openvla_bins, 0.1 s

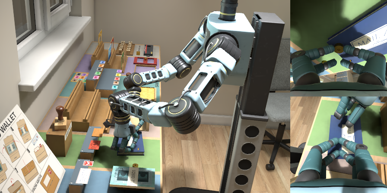R -45 140 1464, 4 94 -33, -99 0 -14, 0, tips 18 -6 130, 19 7 130, -19 8 130, -19 -5 130. L -71 220 1360, 10 93 34, 48 -35 80, 16, tips 19 17 108, 19 -16 108, -19 -12 107, -19 12 107. Base. Camera 795, 6 -90 -42

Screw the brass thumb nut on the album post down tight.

128 128 128 128 128 128 0 128 128 128 128 128 128 128 128 128 128 128 128 128 128 128 128 129 128 1 128 128 128 128 128 128 128 129 128 128 127 128 128 128 128
